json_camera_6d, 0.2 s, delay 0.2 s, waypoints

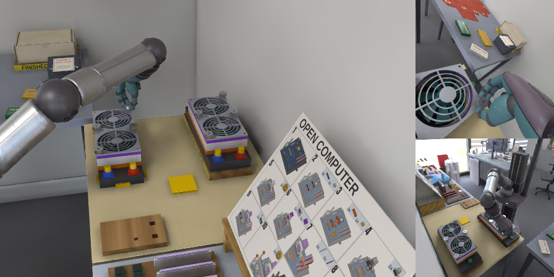R -246 -106 1537, -2 84 54, -70 -39 59, 18, tips 15 30 124, 23 63 125, 6 63 125, -10 40 63, -21 40 57. Base. Camera 848, 2 -84 -54
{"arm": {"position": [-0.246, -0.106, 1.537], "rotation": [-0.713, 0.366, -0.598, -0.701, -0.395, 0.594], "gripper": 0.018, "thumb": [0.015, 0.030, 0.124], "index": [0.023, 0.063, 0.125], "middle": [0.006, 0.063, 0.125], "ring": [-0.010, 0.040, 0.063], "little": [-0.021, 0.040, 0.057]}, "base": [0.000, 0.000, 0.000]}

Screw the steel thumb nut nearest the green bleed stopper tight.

{"arm": {"position": [-0.246, -0.107, 1.537], "rotation": [-0.972, 0.107, -0.209, -0.234, -0.526, 0.818], "gripper": 0.003, "thumb": [0.017, 0.040, 0.121], "index": [0.023, 0.059, 0.124], "middle": [0.006, 0.058, 0.124], "ring": [-0.010, 0.040, 0.060], "little": [-0.020, 0.041, 0.055]}, "base": [0.000, 0.000, 0.000]}
